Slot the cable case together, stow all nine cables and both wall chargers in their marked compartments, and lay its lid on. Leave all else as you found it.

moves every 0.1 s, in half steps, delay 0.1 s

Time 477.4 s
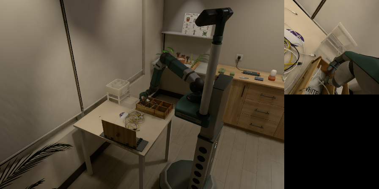C530 R503752670501599514424492565019t515530625i524563625m507563625e550621620

R502404501498500499500
R526420503486508492500
R557442510471518483500
R586468515455528474500
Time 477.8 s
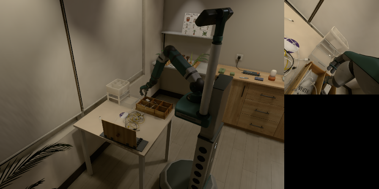C530 R507737670505600508427498568019t515530625i524563625m507563625e555609616

R603486518446534469500
R614496518442538469500
R614496518444540470500
R583496513459528479500
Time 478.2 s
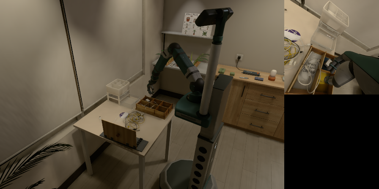C530 R531733671523590464452543577018t515530625i524563625m507563625e566606621

R537500508481512489500
R508502502
hold
R500502500500498500500t500498500i500503500m500503500
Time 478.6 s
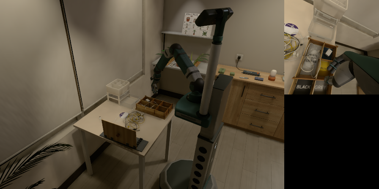C530 R536733672525586455458551575018t515530625i524563625m507563625e567608623

R494506494499468497500
R483512485500430493500
R475518479501408491500
R476518477501402491500
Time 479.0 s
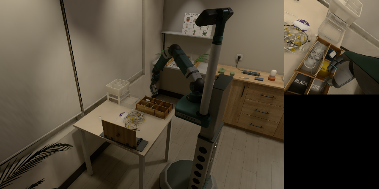C530 R534735670541585465439553558023t515528625i524566625m507566625e565609623

R479518476500402493500
R482516476500402493500
R483518474500402493500
R485518475500402493500
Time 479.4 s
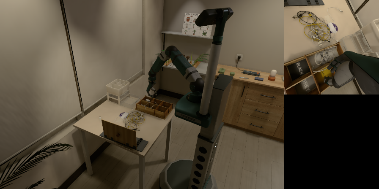C530 R530739666558582506418558499023t515528625i524566625m507566625e558612621

R486522476499400495500
R490526481499402495500
R499540490498426496500
R508554502499456497500
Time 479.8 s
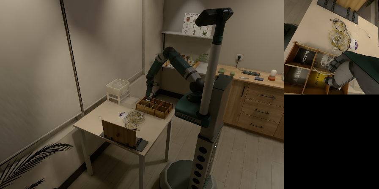C530 R528743664547580538436560453023t515528625i524566625m507566625e555613619

R512556512500480500500
R514548515500496500500
R514538515500504500500
R515530514500506500500
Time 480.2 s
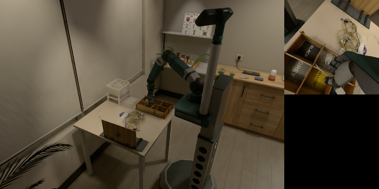C530 R531755667542580543442560445023t515528625i524566625m507566625e553622624

R509518508
R504506505
hold
R500500500
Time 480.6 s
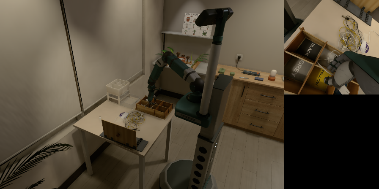C530 R532757668543580542441560446023t515528625i524566625m507566625e553624625

hold
hold
hold
R499498497
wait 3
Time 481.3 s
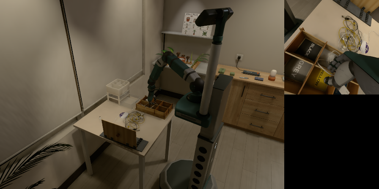C530 R532757667543580542441560446023t515528625i524566625m507566625e553624625

Rt501506500i500496500m500495500
hold
Rt500506500i500496500m500495500
Rt500505500i500496500m500495500
Rt500505500i500496500m500495500
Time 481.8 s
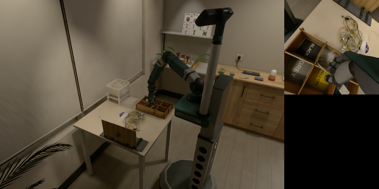C530 R532757667543580542441560446012t515534625i524562625m507561625e553624625

Rt500505500i500495500m500495500
Rt500505500i500495500m500495500
Rt500505500i500495500m500494500
Rt500506500i500495500m500494500
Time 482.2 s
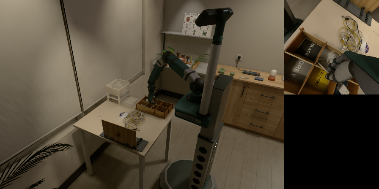C530 R532757667543580542441560446001t515539625i524556625m507555626e553624625

Rt500507499i500494500m500493499
Rt500507499i500494499m499493499
Rt500503498i499493498
Rt500510497i498495498m499494497
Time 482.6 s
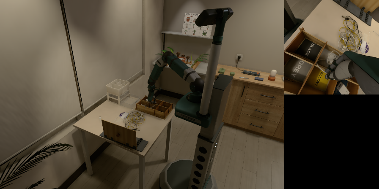C530 R532757667543580542441560446000t515539626i525551626m507551627e553624625

Rt501517494i497494497m499492495
Rt502523492i497492497m499490494
hold
hold
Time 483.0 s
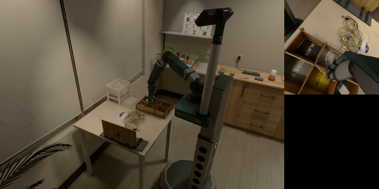C530 R532757667543580542441560446000t515541625i523550625m508550626e553624625

hold
hold
hold
hold
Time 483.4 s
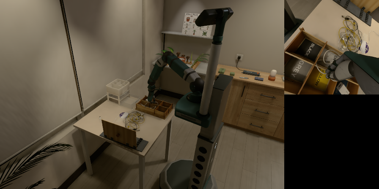C530 R532757667543580542441560446000t514541625i524550626m508550626e553624625

hold
R500498500
R500494500
R500490500
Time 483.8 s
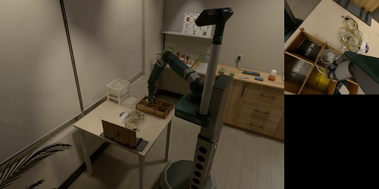C530 R532756667543580542441560446000t514541625i524550626m508550626e553623625

R500486500
R500484500
hold
hold
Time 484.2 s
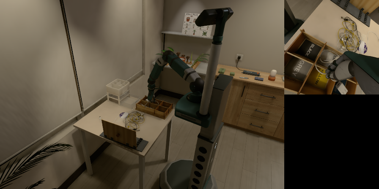C530 R532754667543580543441560446000t514541625i524550626m508550626e554622624

hold
hold
hold
hold
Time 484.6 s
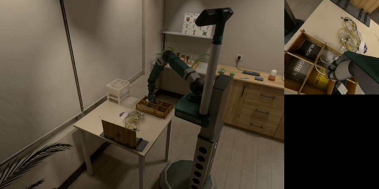C530 R532754667543580543441560446000t514541625i524550626m508550626e554621624

hold
hold
hold
R486498487515532514500
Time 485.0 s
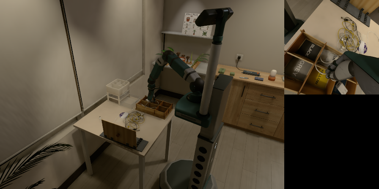C530 R532754667543580543441560446000t514541625i524550626m508550626e554621624

R473498475528564532500
R467498469530578543500
R469502473525580549500
R476508481517580554500
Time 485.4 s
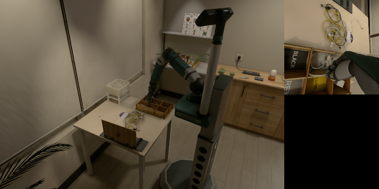C530 R527754663542583538414550487000t515542625i523549625m508550626e553617621

R483512485510580554500
R488518488504578558500
R491524492498574559500
R496536495497568556500
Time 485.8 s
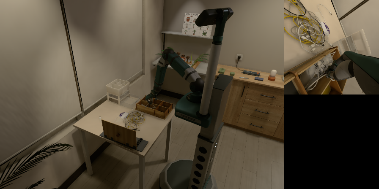C530 R523757660524594523410514541000t515543625i523549625m508550626e553617620

R499542497496556551500
R499548497497534533500
R498548499498514515500
R500550500
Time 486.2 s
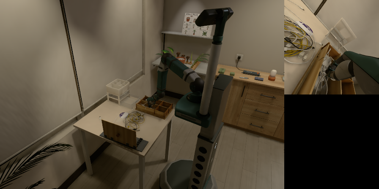C530 R522766659502599515428491568000t515543625i523549625m508550626e551627625

R501546498
R501530498
hold
hold
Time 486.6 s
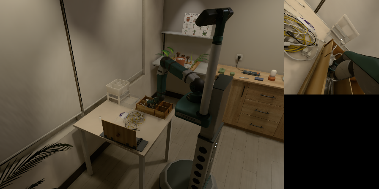C530 R522773659501599516428490569000t515543625i523549625m508550626e550635627

hold
hold
hold
hold
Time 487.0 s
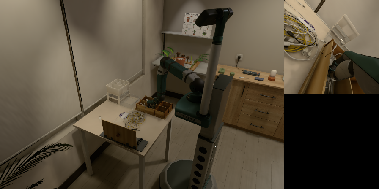C530 R522773659501599515428490569000t515543625i523549625m508550626e550636627

hold
hold
hold
hold
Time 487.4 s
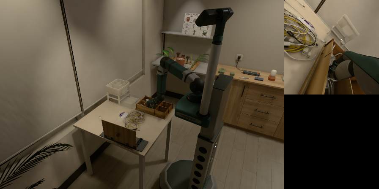C530 R522773659501599515428490569000t515543625i523549625m508550626e550636627

hold
hold
hold
hold
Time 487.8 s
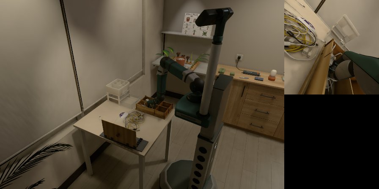C530 R522773659501599515428490569000t515543625i523549625m508550626e550636627

hold
R502502501m497491495
R502500504t501511496i499499499m498495496
R502498504500500500500t501499499i501507501m499505499
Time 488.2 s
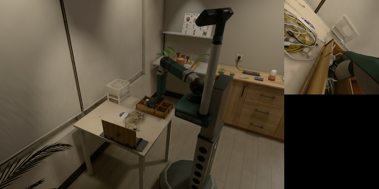C530 R522773659501599515428490569000t515543625i523549625m507550626e550636627

R502496504t501490499i502511500m500512500
Rt501488500i501511501m500512500
R501498503t500489500i501511500m499508500
R501496503t500496500i500508500m499502500
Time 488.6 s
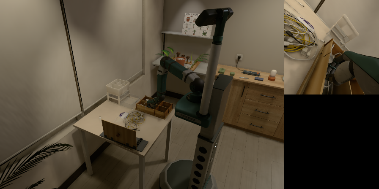C530 R522772659501599516428490569011t515534624i524559625m507561625e550635627

R502492501i499505500
R502486501i499499500m500499500
R500480500
R500468500i500497500
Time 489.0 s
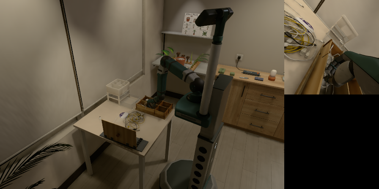C530 R522770659501599516428490569015t516532624i524563625m506562625e551632626

R500456500
R500442500
R500432500
R500418500
